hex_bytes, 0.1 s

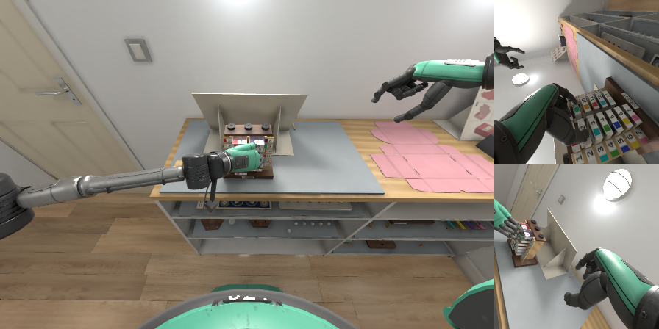R 345 202 374, -22 94 28, -60 -35 72, 35, tips 15 12 124, 15 81 125, 7 44 74, -10 40 66, -21 39 60. L 2 377 384, 3 50 86, -100 1 3, 38, tips 15 -10 124, 15 -83 125, 7 -43 74, -10 -40 66, -21 -39 60. Base. Head 0 45. Camera 543, 0 74 68, 100 0 0

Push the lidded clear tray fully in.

800800800800800800A1D8008008008008008008008008008008008008008008007E48018298008008009B1800800800800800800800800800800800800800800800800800800800800
